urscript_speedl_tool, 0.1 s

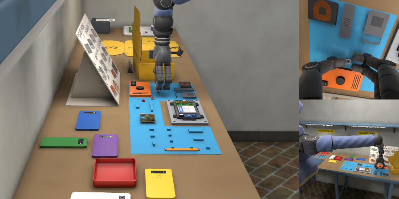R 59 605 1864, 0 100 0, 19 0 -98, 12, tips 0 -18 159, 15 17 160, -15 16 160. Base. Camera 622, 1 33 94, 100 -3 0

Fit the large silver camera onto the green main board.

speedl(in_tool([0.002, -0.007, 0.027, 0.00, 0.00, 0.04]), a=5)
rq_move(234)
set_thumb([0.000, 0.000, 0.000])
set_index([0.000, 0.000, 0.000])
set_middle([0.000, 0.000, 0.000])
set_base([0.000, 0.000, 0.00])
